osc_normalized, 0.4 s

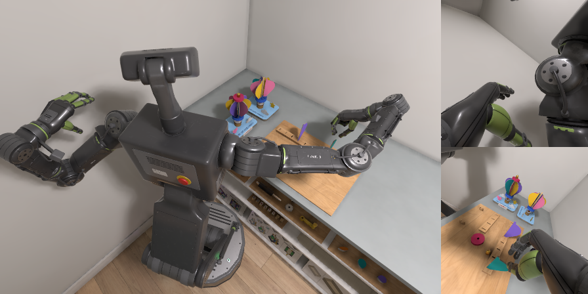R 407 -529 148, -16 10 -98, 42 91 2, 11, tips 15 34 124, 24 60 125, 6 59 125, -10 41 66, -22 39 59. L 9 342 374, 69 14 -71, -73 17 -66, 96, tips 15 12 123, 21 -106 124, 4 -106 125, -13 -107 122, -28 -104 102. Base. Camera -345 -292 879, 57 23 -79, 33 -94 -4

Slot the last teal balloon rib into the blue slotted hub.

[-0.012, -0.028, -0.209, -0.008, 0.004, 0.013, 0.79, 0.000, 0.000, 0.000, 0.000, 0.000, 0.000, 0.000, 0.000, 0.000, 0.000, 0.000, 0.000, 0.000, 0.000, 0.000, 0.001, -0.001, 0.000, 0.000, 0.000, 0.000, -1.00, 0.000, 0.000, 0.000, 0.000, 0.000, 0.000, 0.000, 0.000, 0.000, 0.000, 0.000, 0.000, 0.000, 0.000, 0.000, 0.000, 0.000, 0.000]
